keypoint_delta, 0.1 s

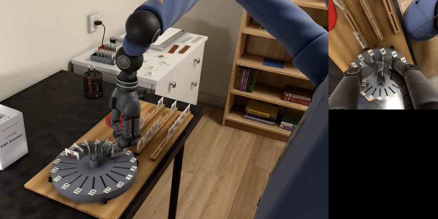R -88 604 845, -6 100 -7, 60 -2 -80, 0, tips 0 -11 176, 15 9 178, -15 8 178. Camera 700, 3 50 87, 100 -7 0

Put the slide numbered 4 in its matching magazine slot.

R497505497502500509508500502t500510495i500493496m500491497
